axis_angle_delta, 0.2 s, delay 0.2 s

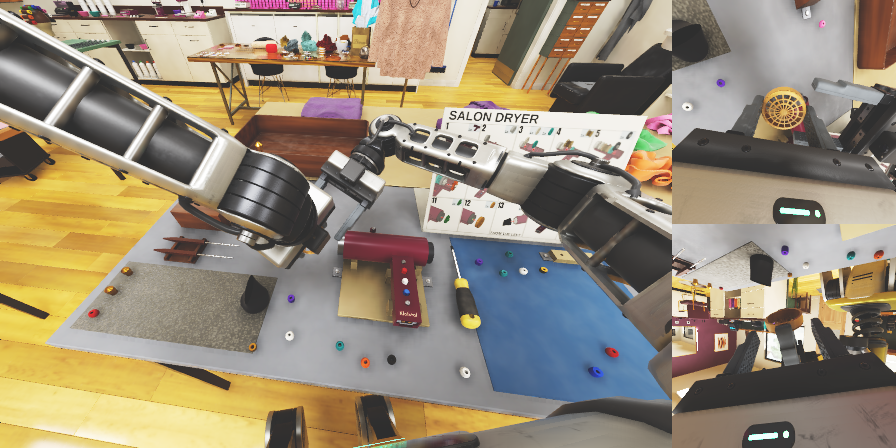R 400 -23 164, -59 68 -43, -64 -72 -25, 72. L 377 1 149, 48 -13 -87, 60 -67 44, 56. Base. Head -8 47. Camera 119 -11 456, 68 -9 -73, -13 -99 0

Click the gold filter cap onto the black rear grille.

right position: -1.9 2.1 -1.4; rotation: 0.13 0.34 -0.93 0.1
left position: 0.0 0.0 0.0; gripper: 5.0
base: 0.0 0.0 0.0
